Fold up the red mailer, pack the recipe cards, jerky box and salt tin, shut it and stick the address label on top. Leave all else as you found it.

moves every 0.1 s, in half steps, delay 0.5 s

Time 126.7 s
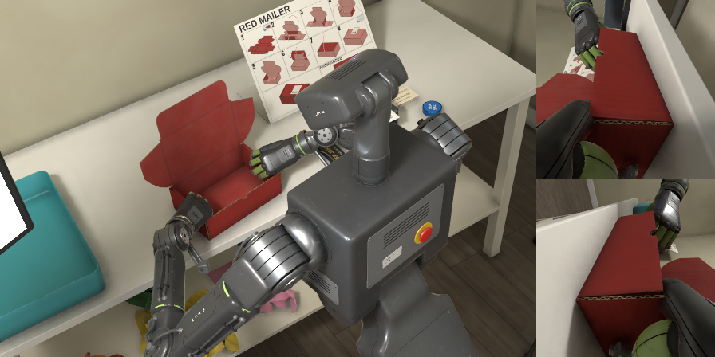C544 R463842612444571543426482435003t515532624i521550624m506552625r487554622l472557610e577814587 L421843573464570562427520435010t513464622i520441624m505438624r487436622l472433610e423813455

Lt501497499i500500501m499500500r501503499
Rr502491496l501495498 Lt501499500i500499500
Rt504534486i499487494m499492496r501493497l501496499 Lt501501500i500498500m500499500
R501508498t501512497i500495498m499497499r500498499l500499500 L495526497t501502501m500499501r500502499
Rt500499500i499501500m500501500r499501500l500501500 L497520498i500498501
R501506498t500498499i497504500m501503500r500504500l500503500 L498514499
R501504498t500496499i499505500m501505500r500505500l499505500 L498508499t500501500r500501499
R503502499t500488499i499520501m500518500r501518500l500513500 L498506499t500501500
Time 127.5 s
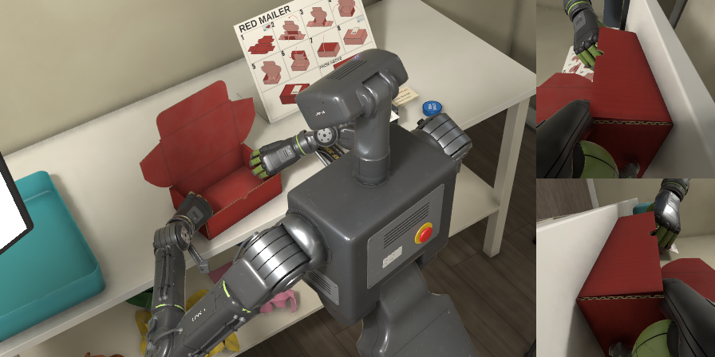C544 R463842612444571543427482435003t515532624i521550624m506552625r488554622l473557610e577814587 L420843573464570561427520434008t515463623i521441624m504438624r487437622l472433609e423813455

R502498501500500500500i499518501m499514500r500515499 Lt500502500
R500486500490492476500t500496500m498512500r500510499l501508499 Lt500503501i500499500l500502500
R497472501479484452500t500502500l500505499
R495456507472484442500 Ll500502500
R498446506467490439500t500502500i500501500m499501500
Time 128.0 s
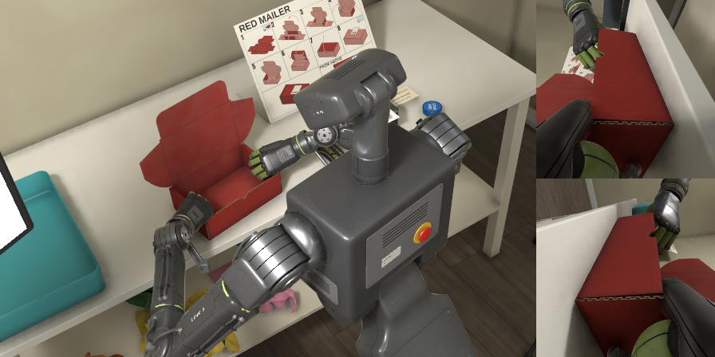C544 R463842612444571542427481434013t516527624i522554624m507556625r487559622l472561610e578815587 L421842573464570561427519434012t515466624i521439625m504437625r487437622l472433609e423813455

R504418508459508446500 Ll501502500
R513396513456530458500
R534396521468550473500
R552414523483558486500
R554436520492552494500
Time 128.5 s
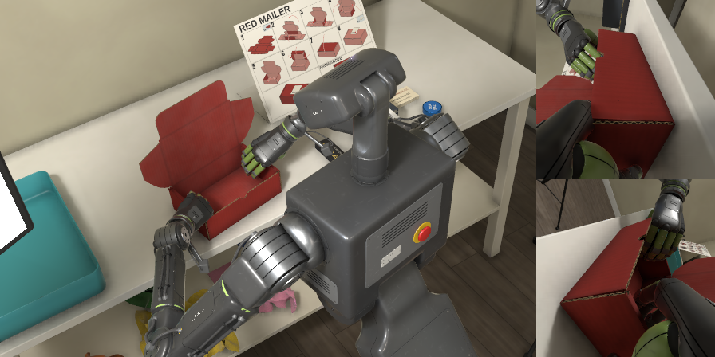C544 R463836612469592524430495429035t515521624i521571625m505571625r487572621l473574609e560803599 L421842573463570562427519435016t515469625i521438625m504437625r487437621l472435609e423813454

R543456515497540498500 Ll500501499
R522480507500522500500
R506494502
hold
hold
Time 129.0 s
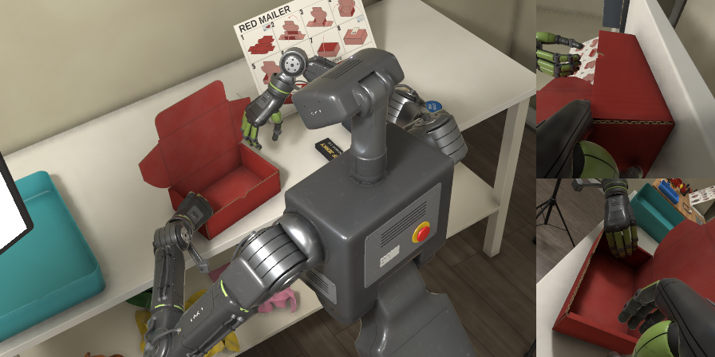C544 R472813616500600501409500460034t516522624i521571625m504572625r487572621l473574609e561791606 L420842573463570562427519435016t515469625i521438625m504437625r487437621l473435609e423813454

hold
hold
R501498498 Ll500500501
hold
R502498497
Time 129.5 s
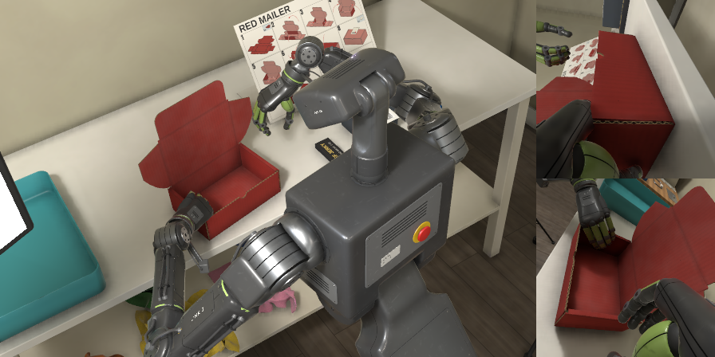C544 R477809618500600500404500472035t516522624i521571625m504572625r487572621l473574609e564791607 L420842573463570562427519435016t515469625i521438625m504437625r487437621l473435609e423813454

hold
R501498498
hold
R513498509500506500500t499487500i500513500m500513500r500513500l500513500 Lt500509500i500491500m500491500r500491500l500495500
R537500528500518500500t499476501i500525501m500521501r501522501l499523497 L499504497l500493500
R564504548500530500500t500477500i500523500m500522500r501518501l500521496 L501502498l500491499
R581506562500538500500m500514500r500514499l500511497 L500500500
R589504568500542500500m500506499 L502492501485506497500i500499500l500498500
R592504570500544500500 L501478503459514489500
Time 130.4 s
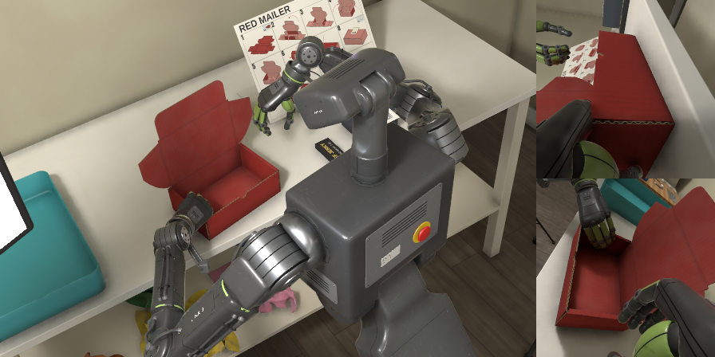C544 R478809618500600500403500474040t515519624i521574625m504575625r487575622l473578609e565790607 L420842573463570562427519434020t515471625i521436625m504435625r487435621l473434610e423813454

R591506569500544500500r500501500 L498464503440518481500
R591506569500544500500 L498456503434516477500
R591504569500542500500 L494436501437504472500
R591504569501542498500 L489408498444482464500
R592504567501544498500 L481398482460458466500
